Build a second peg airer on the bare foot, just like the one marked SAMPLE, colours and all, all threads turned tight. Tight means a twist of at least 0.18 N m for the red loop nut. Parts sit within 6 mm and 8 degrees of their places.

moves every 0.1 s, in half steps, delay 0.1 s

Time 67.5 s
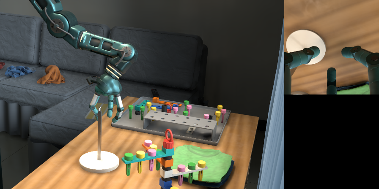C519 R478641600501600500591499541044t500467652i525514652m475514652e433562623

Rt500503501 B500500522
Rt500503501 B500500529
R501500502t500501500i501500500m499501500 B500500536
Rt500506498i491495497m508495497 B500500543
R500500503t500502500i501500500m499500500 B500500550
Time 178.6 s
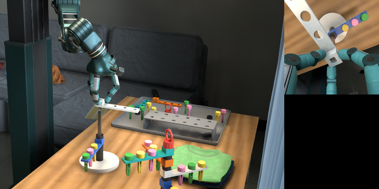C519 R473616576498600503403499475027t500479652i519511652m481511652e441577631

R500532500i492497497m510490495
R500540500t499509496i492497497m510490495
R500554500t499509496i492497497m510490495
R500566500t499507498i494498498m508491496
R500570500t500506498i496499499m507492497
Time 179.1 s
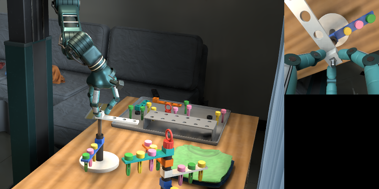C519 R473628576498600503403499475027t500479652i519511652m480511652e441581632

R500568500i496499498m508492496
R500558500t499507497i495498498m509491495
R500534500i494498498m509491495
Rt499508497i494498498m509491495
R499500498i494498498m509491495
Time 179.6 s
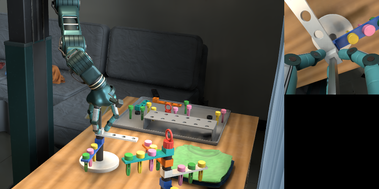C519 R473642576498600503403499475027t500479652i520511652m481511652e441585634

Ri493498497m509491495
Ri493498497m509490495
Rt500506497i495498498m507493496
R500500500t500502499i498500500m502497499
R500502500t500499500i501500500m499500500
Rt500499500i501501500
R500500500t500498500i502501500m499501500
R500496500t500498500i503501500m498501500
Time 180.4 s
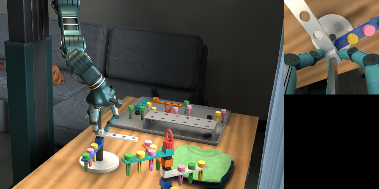C519 R472642576498600503403499475030t500477653i520512652m479512653e441585634

R500488500t500497500m497501500
R500468500t500498500i501500500
R500446500t500498500
R501424502
R502412503i501500501
